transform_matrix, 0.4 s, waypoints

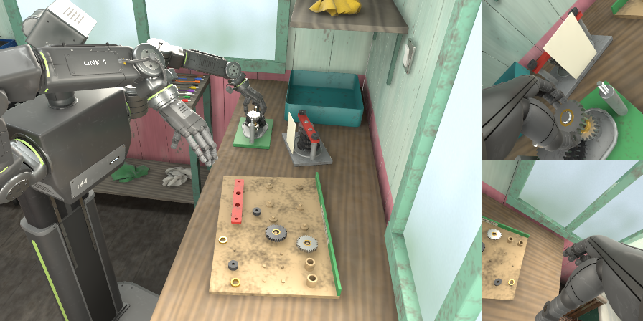R 424 8 416, 0 0 -100, 100 0 0, 81, tips 13 -10 103, 18 89 104, 3 90 105, -11 90 102, -24 88 86. L 226 725 113, 0 0 -100, -94 -33 0, 41, tips 12 -12 104, 20 -66 105, 6 -65 105, -8 -36 47, -18 -35 43. Base. Camera 836 -567 883, -38 73 -57, 89 46 0
right matrix: 0.000 1.000 -0.003 0.424 1.000 0.000 -0.002 0.008 -0.002 -0.003 -1.000 0.416; gripper: 0.081; thumb: 0.013 -0.010 0.103; index: 0.018 0.089 0.104; middle: 0.003 0.090 0.105; ring: -0.011 0.090 0.102; little: -0.024 0.088 0.086
left matrix: 0.335 -0.942 -0.002 0.226 -0.942 -0.335 0.000 0.725 0.000 0.002 -1.000 0.113; gripper: 0.041; thumb: 0.012 -0.012 0.104; index: 0.020 -0.066 0.105; middle: 0.006 -0.065 0.105; ring: -0.008 -0.036 0.047; little: -0.018 -0.035 0.043
base: 0.000 0.000 0.000

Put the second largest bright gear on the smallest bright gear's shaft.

left matrix: 0.327 -0.945 -0.002 0.226 -0.945 -0.327 0.002 0.725 -0.002 0.001 -1.000 0.083; gripper: 0.027; thumb: 0.014 -0.038 0.098; index: 0.018 -0.053 0.103; middle: 0.005 -0.054 0.102; ring: -0.008 -0.037 0.046
